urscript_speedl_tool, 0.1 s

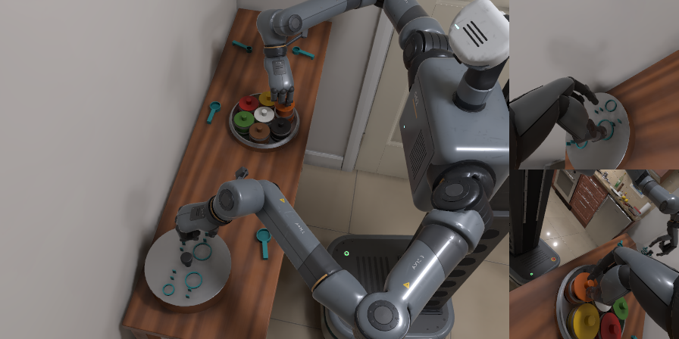R 85 1122 995, 0 100 0, 16 0 -99, 2, tips 16 33 123, 24 58 124, 6 45 64, -13 42 57. L -130 1087 558, 0 100 -1, 100 0 -8, 29, tips 17 -15 124, 26 -77 125, 6 -43 75, -13 -40 66. Base. Camera 1209, 0 83 56, 100 0 0

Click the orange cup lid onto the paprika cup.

speedl(in_tool([0.000, 0.000, 0.000, 0.00, 0.00, 0.00]), a=5) # right
rq_move(255) # right
set_thumb([0.000, 0.000, 0.000]) # right
set_index([0.000, 0.000, 0.000]) # right
set_middle([0.000, 0.000, 0.000]) # right
set_ring([0.000, 0.000, 0.000]) # right
speedl(in_tool([-0.137, -0.066, -0.010, 0.00, -0.07, -0.14]), a=5) # left
rq_move(178) # left
set_thumb([0.000, 0.000, 0.000]) # left
set_index([0.000, 0.000, 0.000]) # left
set_middle([0.000, 0.000, 0.000]) # left
set_ring([0.000, 0.000, 0.000]) # left
set_base([0.000, 0.000, 0.00])
